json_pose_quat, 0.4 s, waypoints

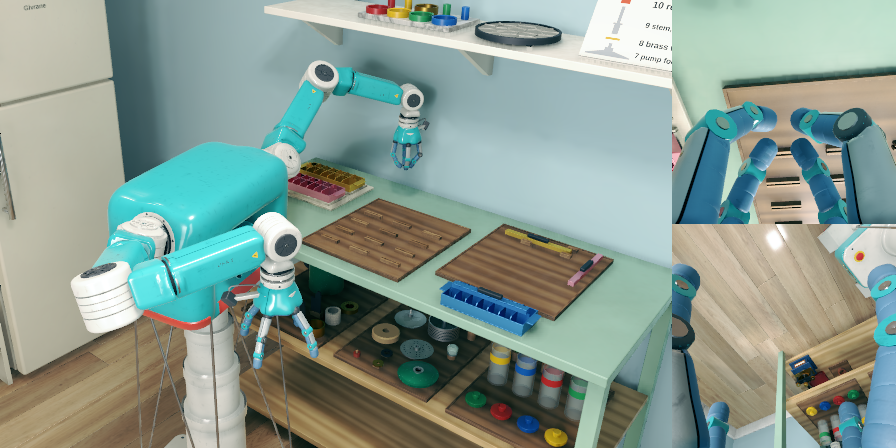R 390 -314 206, 0 0 -100, 0 100 0, 126, tips 0 -73 123, 72 0 123, 0 72 123, -72 0 123. L 222 752 147, 0 0 -100, 89 46 0, 18, tips 0 15 123, 16 0 123, 0 -16 123, -16 0 123. Base. Camera 971 -1293 1006, -39 81 -44, 90 44 2
{"right": {"position": [0.390, -0.314, 0.206], "rotation": [0.001, -0.001, 1.000, 0.000], "gripper": 0.126, "thumb": [0.000, -0.073, 0.123], "index": [0.072, 0.000, 0.123], "middle": [0.000, 0.072, 0.123], "ring": [-0.072, 0.000, 0.123]}, "left": {"position": [0.222, 0.752, 0.147], "rotation": [0.001, -0.519, -0.855, 0.001], "gripper": 0.018, "thumb": [0.000, 0.015, 0.123], "index": [0.016, 0.000, 0.123], "middle": [0.000, -0.016, 0.123], "ring": [-0.016, 0.000, 0.123]}, "base": [0.000, 0.000, 0.000]}

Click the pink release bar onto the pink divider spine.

{"right": {"position": [0.390, -0.315, 0.206]}, "left": {"index": [0.015, 0.000, 0.122]}, "base": [0.120, -0.002, -0.088]}
